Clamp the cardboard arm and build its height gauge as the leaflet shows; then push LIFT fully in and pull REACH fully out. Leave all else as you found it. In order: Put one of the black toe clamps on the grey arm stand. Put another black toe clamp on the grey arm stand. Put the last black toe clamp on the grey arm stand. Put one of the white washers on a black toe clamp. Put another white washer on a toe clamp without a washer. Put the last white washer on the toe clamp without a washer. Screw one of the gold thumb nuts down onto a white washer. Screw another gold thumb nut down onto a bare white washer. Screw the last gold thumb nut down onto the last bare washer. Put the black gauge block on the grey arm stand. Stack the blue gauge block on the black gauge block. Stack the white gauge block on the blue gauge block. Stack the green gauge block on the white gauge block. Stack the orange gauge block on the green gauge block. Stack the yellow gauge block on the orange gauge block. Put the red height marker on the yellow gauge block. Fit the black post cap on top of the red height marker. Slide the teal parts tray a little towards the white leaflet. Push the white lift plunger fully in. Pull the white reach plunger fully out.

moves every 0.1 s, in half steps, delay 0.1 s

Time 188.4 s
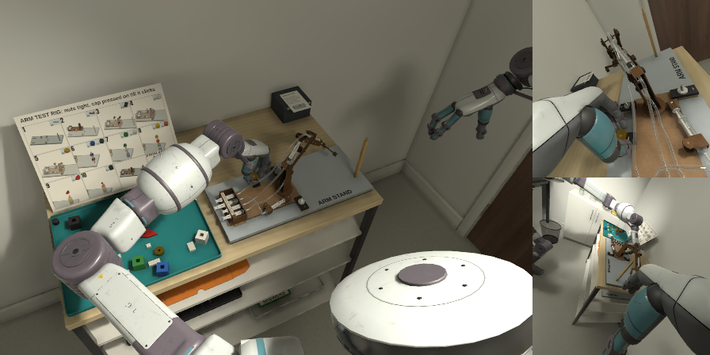C548 R650695475500600500400500500119t521486652i530630654m506630655e691638370 L498733466500600500443500418024t525466653i534424653m509420653e410691359

L500500500502424501500i500499500m500499500
L500498500502432501500t497497500i500498501m500501501e513494516
L502498501501454503500t497498500i500497501m500499501
L502498501501476503500t498490498i499502500m500504499
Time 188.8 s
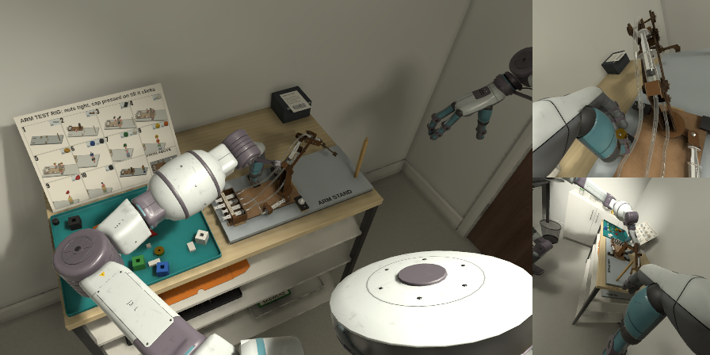C548 R650695476500600500400500500119t521486652i530630654m506630655e691638370 L498733466501600501490501400023t523465653i534423654m509420654e410691360

Lt501479494i499509497m499509496
Lt502474491i498512496m499512495
Lt502477493i499508498
Lt502479494m500510497
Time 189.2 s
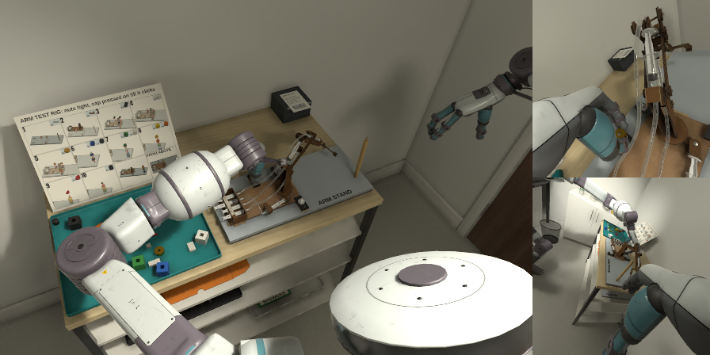C548 R650695475500600500400500500119t521486652i530630654m506630655e691638371 L498733466501600501497501400016t522461652i533427653m508421653e411691361

L498500504500516500500t501481494i499506499m500509497
L499500502500550500500t501482494
L499500502500572500500t501484496i500504499m500508498
L499500502500576500500t500487497i500503499m500507498e491496490
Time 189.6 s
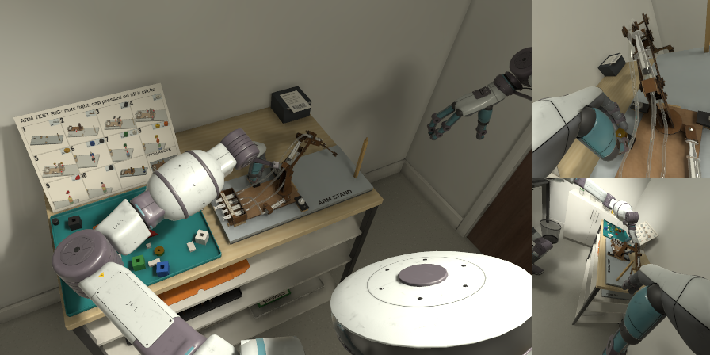C548 R650695475500600500400500500119t521486652i530630654m506630655e691638371 L498733465500600501473501404016t523461653i533427654m508422654e410691359

L500500504498574499500t499488497i500502499m500506498
L500500504499574497500t499490498i500501500m500504499
L501500503501576498500t498492498
L503502503501578498500t498493498i500499500m501502499
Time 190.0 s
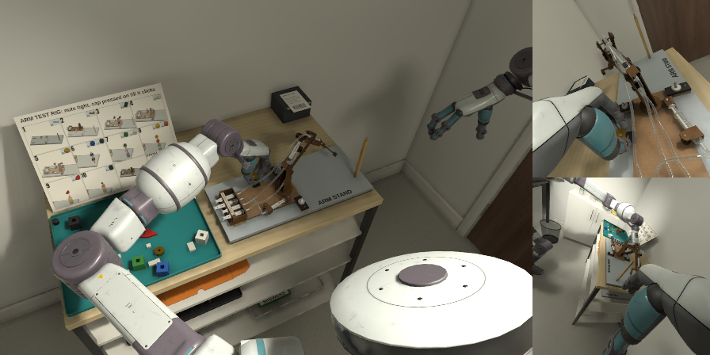C548 R650695475500600500400500500119t521486652i530630654m506630655e691638370 L498733465500600501426500432017t524463653i534427654m508423654e410691359

L505500504498582499500t497495498e546526545
L505500504498590499500t497496499m501500500e564532559
L505500504498582499500t498497499
L505500504498554499500t500499500i500501500m499500500
